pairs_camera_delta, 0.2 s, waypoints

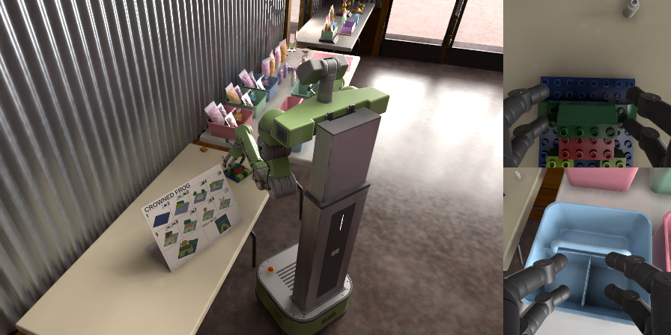R 305 -334 2185, -64 53 56, 19 -59 78, 36, tips 18 -26 147, 18 26 147, -18 26 147, -18 -26 147. L -102 -20 2053, -25 63 74, 64 -46 61, 75, tips 18 46 146, 18 -45 147, -18 -48 147, -18 48 146. Base. Camera 1279, 1 -80 -60

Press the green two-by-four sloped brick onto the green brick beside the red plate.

R: position x=+0 y=+0 z=+0 grip=+1 thumb thumb_x=+0 thumb_y=+0 thumb_z=+0 index index_x=+0 index_y=+0 index_z=+0 middle middle_x=+0 middle_y=+0 middle_z=+0 ring ring_x=+0 ring_y=+0 ring_z=+0 | L: position x=+0 y=-7 z=-5 grip=-6 thumb thumb_x=+0 thumb_y=-4 thumb_z=+0 index index_x=+0 index_y=+5 index_z=+0 middle middle_x=+0 middle_y=+5 middle_z=+0 ring ring_x=+0 ring_y=-6 ring_z=+0 | base forward=+0 left=+0 turn_left=+0.0
